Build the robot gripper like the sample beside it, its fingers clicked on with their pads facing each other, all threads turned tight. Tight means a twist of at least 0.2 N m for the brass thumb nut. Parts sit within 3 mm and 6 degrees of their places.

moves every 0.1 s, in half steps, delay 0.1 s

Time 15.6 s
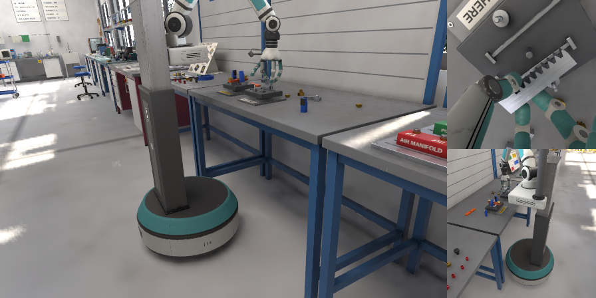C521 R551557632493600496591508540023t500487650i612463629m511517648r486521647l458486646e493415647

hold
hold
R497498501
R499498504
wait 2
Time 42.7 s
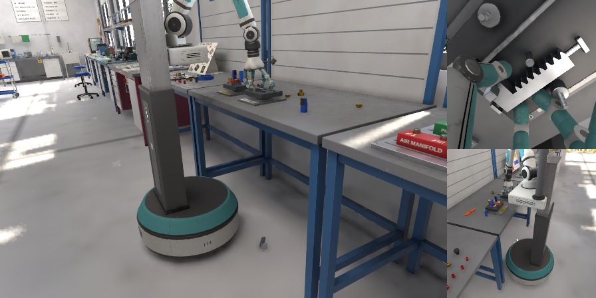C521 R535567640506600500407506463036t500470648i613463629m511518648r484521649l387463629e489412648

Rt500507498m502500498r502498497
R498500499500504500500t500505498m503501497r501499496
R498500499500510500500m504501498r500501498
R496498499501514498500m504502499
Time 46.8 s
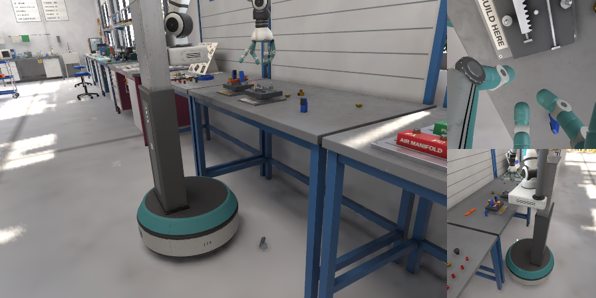C521 R541534618500600500574500433034t500475646i613463629m515520647r486520647l387463629e471404646

R483500489504500500500t500498500m501502500r498502500
R468502477506500500500t500495500m503504500r496504500
R463504470508500501500t500492500m505507500r495507500
R463504470510500502500t500490500m506509500r494509500
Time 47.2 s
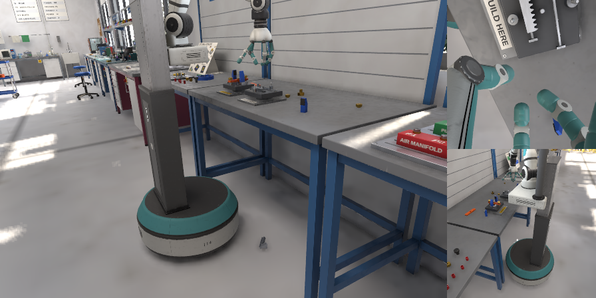C521 R538535616499600502574502433038t500473646i613463629m516522647r484522647l387463629e470404645

R461506469510502502500t500489500m507510500r493510500
R461504469508502501500t500489500m507510500r493510500
R461504469508500501500t500489500m507510500r493510500
R461504467507500503500t500489500m507509500r493509500
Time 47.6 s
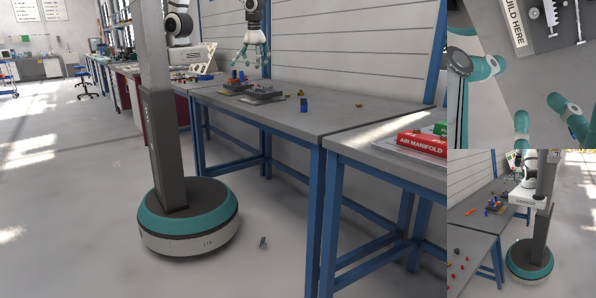C521 R530536609498600509573507433063t500460646i613463629m523532647r477532647l387463629e468404642

R461504467507500503500t500489500m507509500r493509500
R461504469508500501500t500489500m507509500r493509500
R461504469510500502500t500488500m507510500r493510500
R461504469509500504500t500488500m507510500r493510500
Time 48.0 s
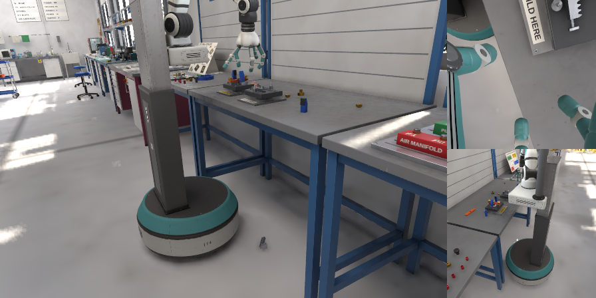C521 R522537603497599516573513433090t500446647i613463629m531543647r469543647l387463629e466404638

R463504468507500503500t500489500m506509500r493509500
R463506470508500501500
R464504472508500501500
R467504474506500502500
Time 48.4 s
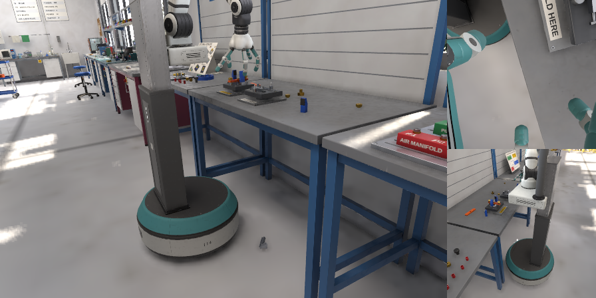C521 R514538596496597523573518434117t500433647i613463629m539553647r461553647l387463629e466405633

R480502485504500501500
hold
hold
hold
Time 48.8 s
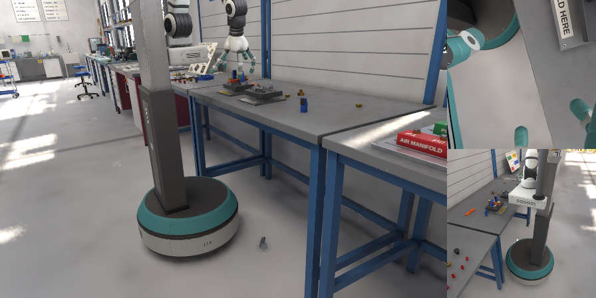C521 R510539593495596526573521435119t500432647i613463629m539554647r460554647l387463629e465406630

hold
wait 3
R502500501
hold
hold
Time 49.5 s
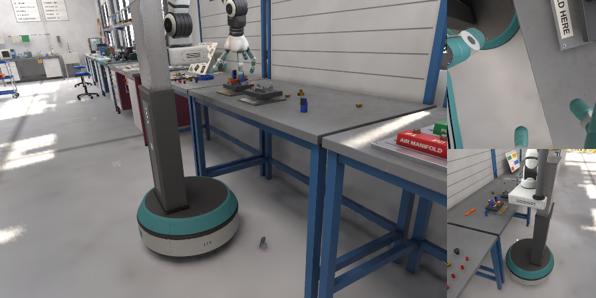C521 R510539593495597526573521435119t500432647i613463629m539554647r460554647l387463629e466406630

hold
R494496487495518502500t500498500m502503500r499502500
R490492472490538504500t500494500m504505500r497505500
R485490457484556507500t500491500m506508500r495508500
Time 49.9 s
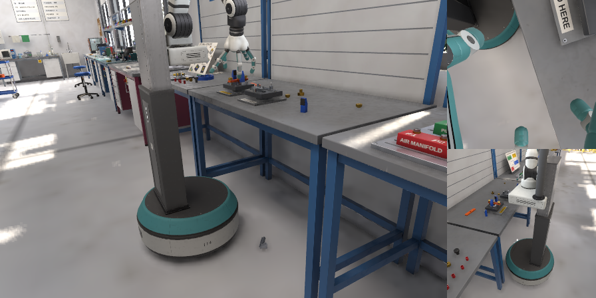C521 R509538591496597524567520428121t500431647i613463629m540556647r460555647l387463629e465406630

R482490449483568506500t500490500m506509500r493509500
R481488445483572504500t500489500m507509500r493509500
R483488446484572502500t500489500m507509500r493509500
R486490455487560501500t500491500m506508499r494508499
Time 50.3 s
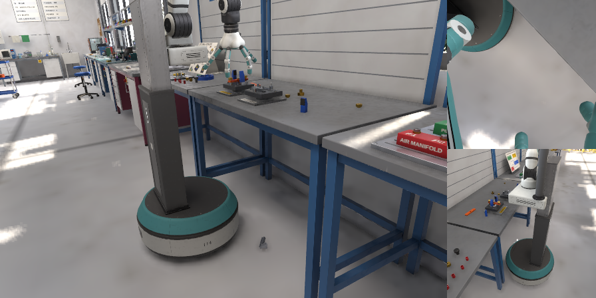C521 R506536579502599513523512403148t500418647i613463629m548566647r452566647l387463629e461405631

R489492470489544500500t500494500
R493496484494522500500
R500498496
R502500501500500500500
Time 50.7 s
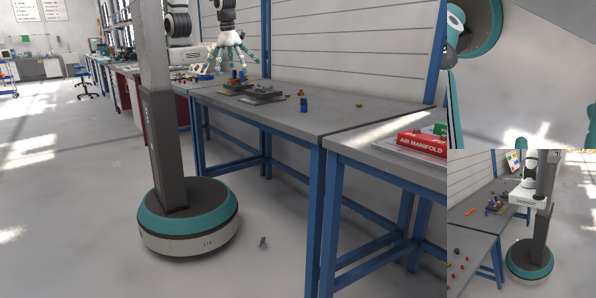C521 R504535573504600506496506400158t500410647i613463629m553573646r447572646l387463629e459404632

hold
R499498502
hold
hold
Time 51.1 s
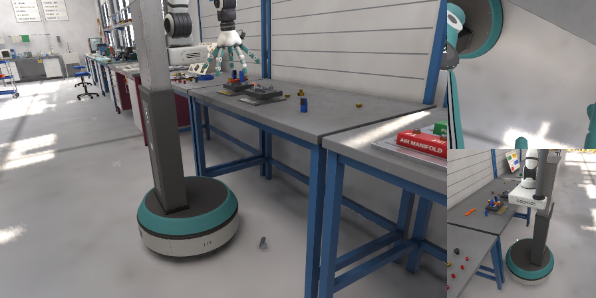C521 R504535573504600506496506400158t500410647i613463629m553573646r447572646l387463629e459404631

R499498502
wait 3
R493500495496474500500
R487502490493444501500
R481502488492426503500
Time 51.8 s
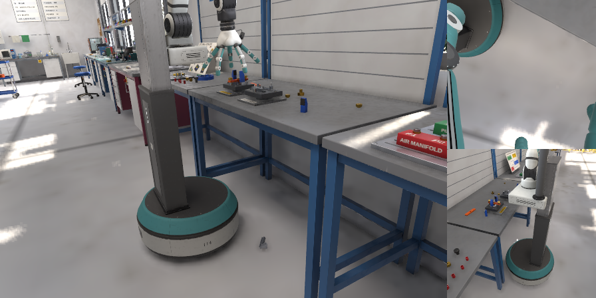C521 R504535573504600505504505400158t500410647i613463629m553573646r447572646l387463629e459404632

R479502487494418504500
R479502487494416504500
R479502487493416506500
R479502487493416506500
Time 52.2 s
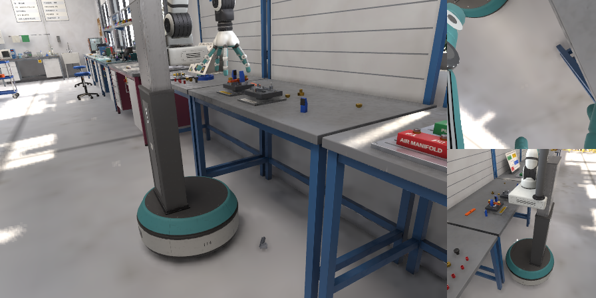C521 R500536570500600501558501419158t500410647i613463629m553573646r447572646l387463629e459404631

R479502487495414507500
R480502485496414509500
R480502485498416510500
R480502485499416513500
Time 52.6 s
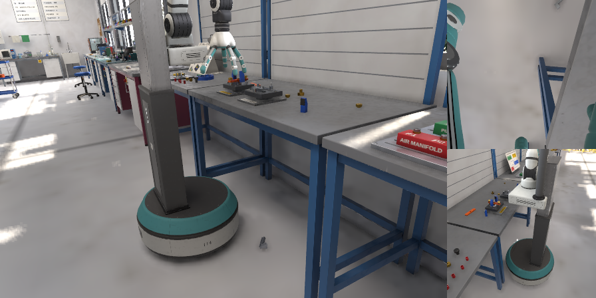C521 R495536567496600496595503469158t500410647i613463629m553573646r447572646l387463629e458404631

R479502487499416513500
R480502485499416513500
R480502485501416513500
R479502487503416514500
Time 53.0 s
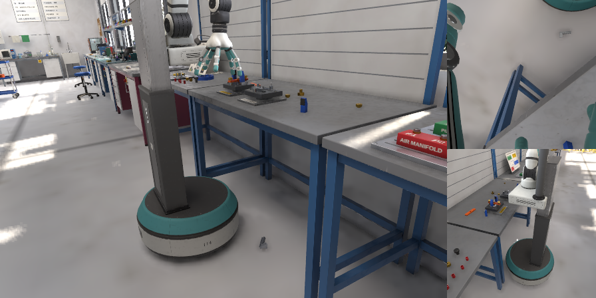C521 R491537563491599491594511531158t500410647i613463629m553573646r447572646l387463629e458404631

R479502487504416517500
R479502487504416517500
R482502486504418517500
R483502489504428517500
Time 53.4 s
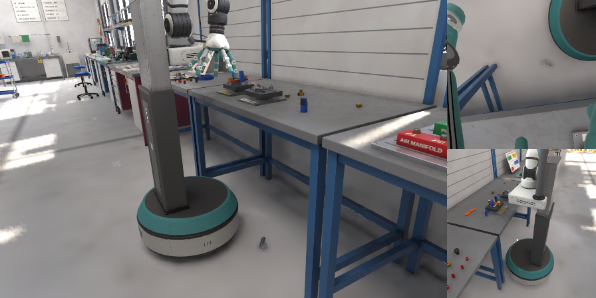C521 R486538560486598487556518581158t500410647i613463629m553573646r447572646l387463629e458404630

R486502492505440515500
R491500496503464510500
R496500499
hold
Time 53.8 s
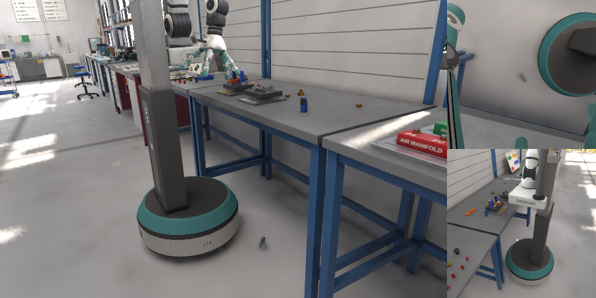C521 R483538558483597483515519597158t500410647i613463629m553573646r447572646l387463629e458404629

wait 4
R501500503
hold
hold
hold
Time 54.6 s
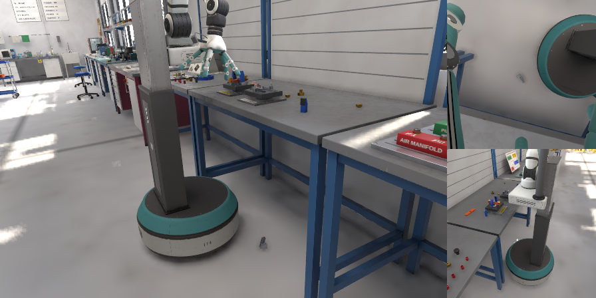C521 R483539558483597483515520597158t500410647i613463629m553573646r447572646l387463629e458404629

Rt500498499i502499498m498498501r496506497l498500498
Rt500511504m496494503
Rt500511504i502499498r496506497
Rt500511504i502500498m496494503r496506497l499499498
Rt500511503i502500498m496494502r496505496
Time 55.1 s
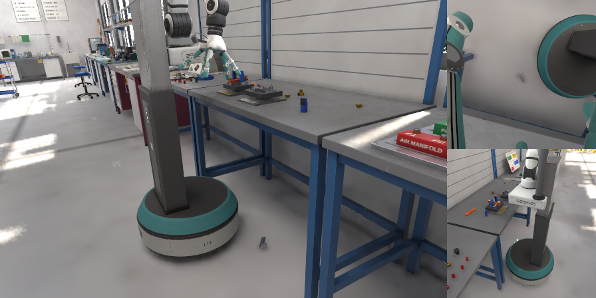C521 R483539558483597483515520597158t500419650i615462627m550568649r443578643l385463627e458404629

Rt500511503i502500498m495494502r496505496l501500500
Rt500511503i502499498m495494502r496505497l502501502
Rt500511502m495494502r496505496
Rt500511501i502499498m496494501r497504496
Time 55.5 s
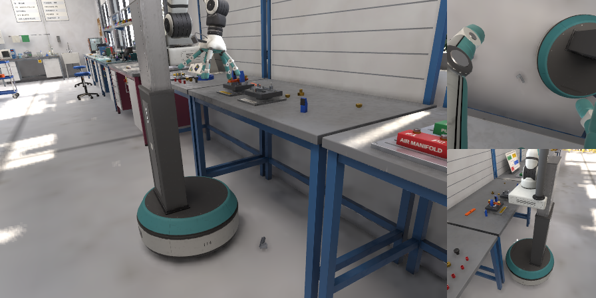C521 R483539558483597483515520597151t500431654i616462625m544561651r438585639l388463629e458404629

Rt500511501i502499498m496494501r499502498
Rt500511501m496494501r497504497
Rt500511501i502499498m496494501r497505496
Rt500511500i501500499m496494501r498503497
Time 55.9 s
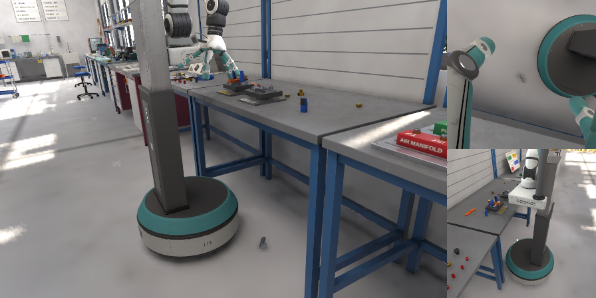C521 R483539558483597483515520597139t500445655i618461623m539554653r435589635l388464629e458404629

Rt500509500m495494501r499502498 B499495500
Ri501500499m495494500r498502497 B497487500
Rt500504499m495494500r498503497 B495478500
Rm496494500r498503497 B494469500
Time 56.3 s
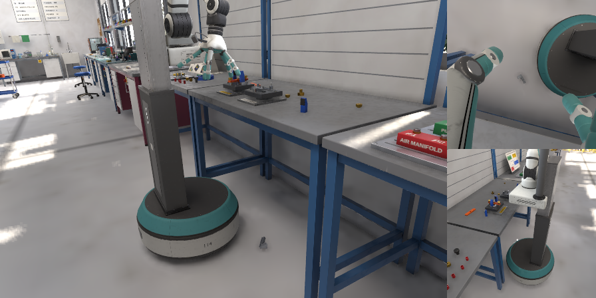C521 R484538555483597483515520597128t500455655i619461622m534547653r433592632l388464629e459404627

Rt500502499m496494500 B492461500
Rt500503499m496494499 B491455500
Rt500504499m496494500r499501499 B490451500
Rm496494499 B489448500
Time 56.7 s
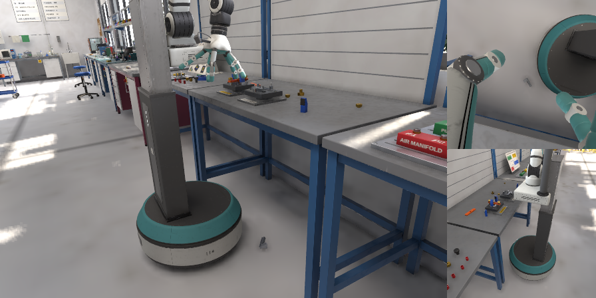C521 R488538537483597483515520597122t500459654i620461622m529540653r431595630l388464629e463404611

Rt500503499m496494499 B488446500
Rt500503499m496494499 B488445500
Rt500503499m496494499 B489446500
Rt500503499m496494499 B490450500
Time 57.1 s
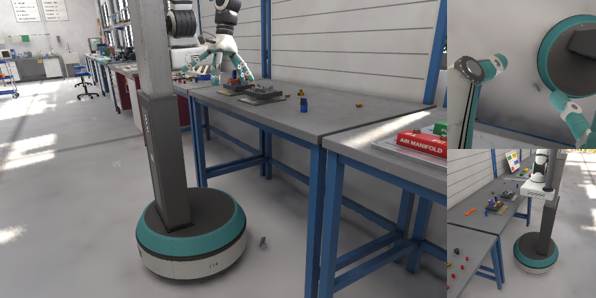C521 R493539514483597483515520597115t500463652i620461622m525534652r431595629l388464629e468404588

Rt500503499m496494499 B491455500
R499498504500500500500t500503498m496495498 B492461501
Rt500503498 B493468501
Rt500503498m498497499 B495476500
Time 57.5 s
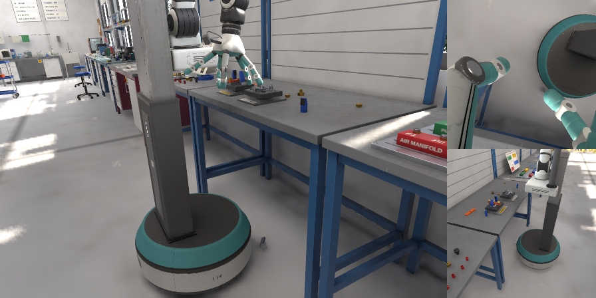C521 R498539495483597483514519597107t500467651i620461622m520527650r431595629l388464629e473404569

Rt500504498m498497499 B497485499
Rt500504498m498498499 B498493500
Rt500504498 B494497500
Rm499499499 B486494500
